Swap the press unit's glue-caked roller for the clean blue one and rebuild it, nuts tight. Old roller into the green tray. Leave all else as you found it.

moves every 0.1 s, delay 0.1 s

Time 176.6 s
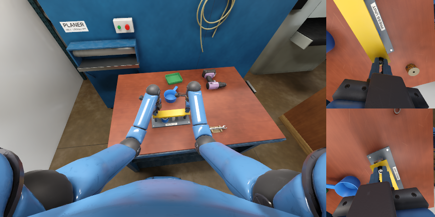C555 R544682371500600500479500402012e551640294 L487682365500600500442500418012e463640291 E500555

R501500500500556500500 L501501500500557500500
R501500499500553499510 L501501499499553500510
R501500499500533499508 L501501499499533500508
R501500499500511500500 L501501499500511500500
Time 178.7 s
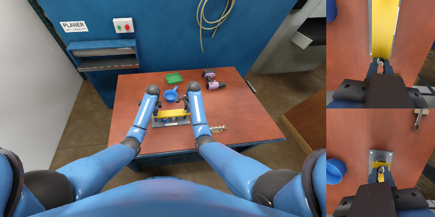C555 R544682371500600500550500413020e551640293 L487682365500600500512500401020e463640291 E500555

R500500500500443500500 L500499499500444500500
R500500500500444500500 L500499500500444500500
R500499500500444500500 L500500500500443500500
R500500500500443500500 L500500500500443500500
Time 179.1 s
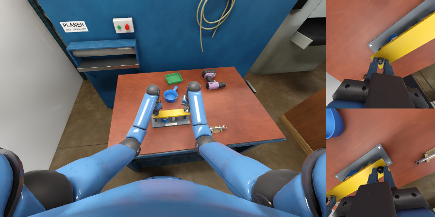C555 R544682371500600500598500482020e551640293 L487682365500600500583500445020e463640290 E500555

R500500500500443500500 L500500500500444500500
R500499499500444500500 L500499500500444500500
R500499499500444500500 L500499499500443500500
R500500500500443500500 L500500499500443500500
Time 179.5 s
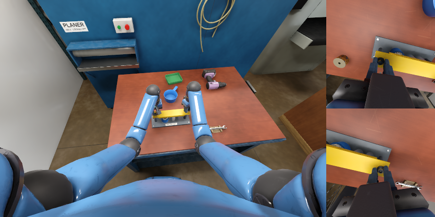C555 R544682371500600500577500564020e551640293 L487682365500600500596500528020e463640290 E500555

R500500500500443500500 L500500500500444500500
R500499500500444500500 L500500500500444500500
R500499500500444500500 L500500500500443500500
R500500500500443500500 L500500500500443500500
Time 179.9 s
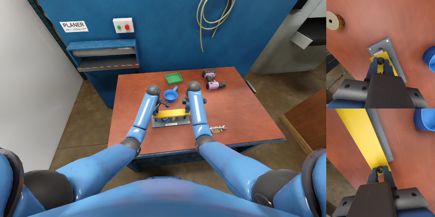C555 R544682371500600500501500600020e551640293 L487682365500600500540500592020e463640290 E500555

R500500500500443500500 L500499500500443500500
R500500500500444500500 L500499499500444500500
R500499499500447500480 L500499499500448500480
R500499499500468500500 L500500500500468500500
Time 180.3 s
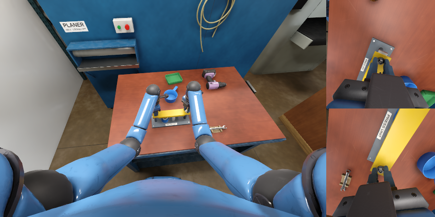C555 R544682371500600499424501565020e551640294 L487682365500600500456500590020e463640291 E500555

R500500500500489500500 L500500500500489500500
R500500500
hold
hold
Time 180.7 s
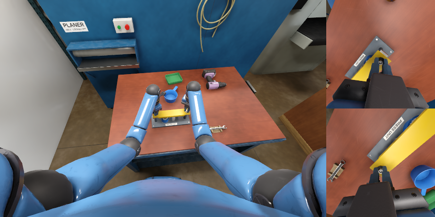C555 R544682371500600499413500549012e551640294 L487682365500600500440500580013e463640291 E500555

hold
hold
R500500499500525500500 L500500499500524500500
R500500499500549500500 L500500499500548500500
R500500499500556500500 L500500499500556500500
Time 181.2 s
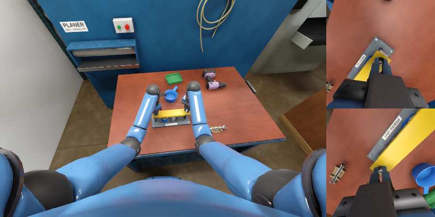C555 R544682371500600499422500563012e551640294 L487682365500600500453500588012e463640291 E500555

R500500500500556500500 L500500500500556499500
R500500500500557500500 L500500500500557499500
R500500500500556499500 L500500500500557500500
R500500500500556499500 L500500500500556500500
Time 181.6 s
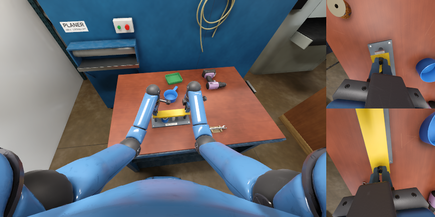C555 R544682372500600500498500600012e551640294 L487682365500600500537500593012e463640291 E500555

R500500500500557500500 L500500500500557500500
R500500500500556500500 L500500500500557500500
R500500500500556500500 L500500500500556500500
R500500500500557500500 L500500501500556500500
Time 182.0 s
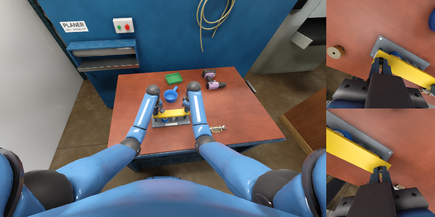C555 R544682371500600500574500567012e551640294 L487682365500600500595500531012e463640290 E500555

R500500500500557500500 L500500501500556500500
R500500500500557500500 L500500501500557500500
R500500500500556500500 L501500501500557500500
R500500500500556500500 L501500500500557500500
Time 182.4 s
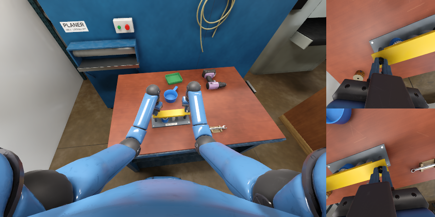C555 R544682371500600500599500485012e551640294 L487682365500600500585500448012e463640291 E500555

R500500500500557500500 L501500500500557500500
R500500500500557500500 L501500500500556500500
R500500500500557500500 L501500500500556499500
R501500500500556500500 L501500500500557499500
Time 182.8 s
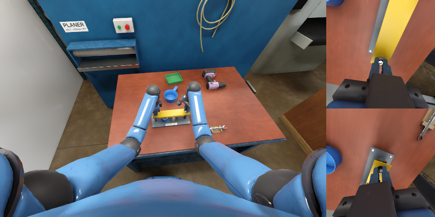C555 R544683371500600500552500415012e551640293 L487682365500600500515500401012e463640290 E500555

R501500500500556500500 L501500500500557500500
R501500500500557500500 L501500500500556500500
R501500500500557500500 L501500499500557500500
R501500500500556500500 L501500499500557500500
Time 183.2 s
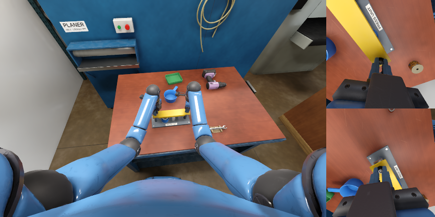C555 R544683371500600500468500405012e551640293 L487682365500600500434500425012e463640290 E500555

R501500500500552499510 L501500499500552500510
R501500500500533499508 L501500499500532500508
L501500499500511500500
hold
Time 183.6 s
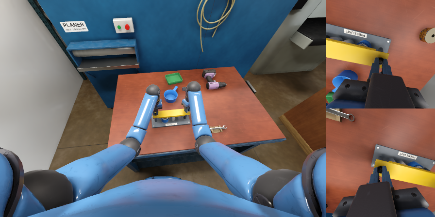C555 R544683371500600500414500449012e551640293 L487683365500600500401500487012e463640290 E500555

R500499499
hold
L499499500
hold
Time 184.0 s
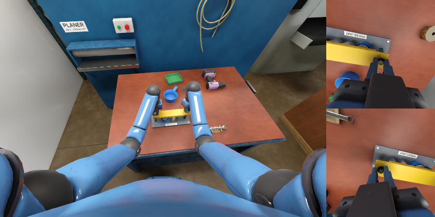C555 R544683371500600500414500450020e551640293 L487683365500600500401500488020e463640290 E500555

hold
hold
R500500500
R500500500500496501500 L500500500500496500500
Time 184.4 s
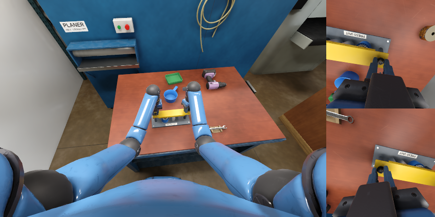C555 R544683371500600500414500450020e551640293 L487682365500600500401500488020e463640290 E500555

R500499500500476501500 L500500499500476500500
R500499500500455500500 L500500499500455500500
R500500500500446500500 L500500500500445500500
R500500499500443500500 L500499500500443500500
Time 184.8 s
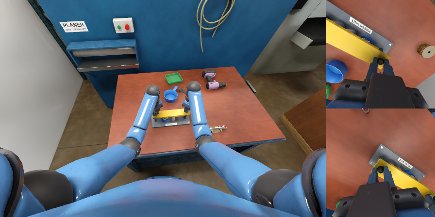C555 R544682371500600500446500416020e551640293 L487683365500600500417500444020e463640290 E500555

R500500500500443500500 L500499500500444500500
R500500500500444500500 L500500500500444500500
R500499500500444500500 L500500500500443500500
R500499499500443500500 L500500499500443500500
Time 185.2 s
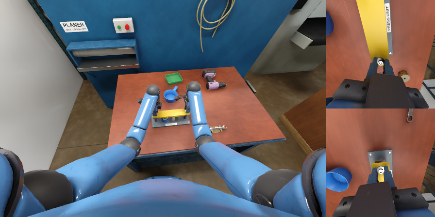C555 R544683371500600500529500404020e551640293 L487683365500600500489500401020e463640290 E500555

R500500500500443500500 L500499499500443500500
R500500500500444500500 L500499500500444500500
R500499500500444500500 L500500500500444500500
R500500499500443500500 L500500500500444500500
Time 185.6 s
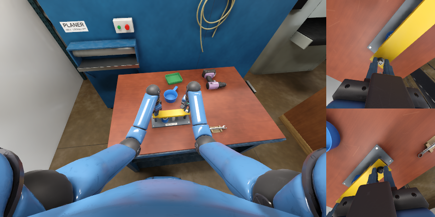C555 R544682372500600500592500461020e551640293 L487682365500600500569500428020e463640290 E500555

R500500499500443500500 L500500500500443500500
R500500500500444500500 L500499500500443500500
R500499500500444500500 L500499499500444500500
R500499500500443500500 L500500499500443500500
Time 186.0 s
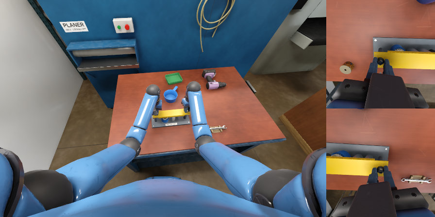C555 R544683371500600500589500545020e551640293 L487682365500600500600500507020e463640290 E500555

R500500500500443500500 L500500500500443500500
R500500500500443500500 L500500500500444500500
R500500500500443500500 L500500500500443500500
R500499499500443500500 L500500499500443500500
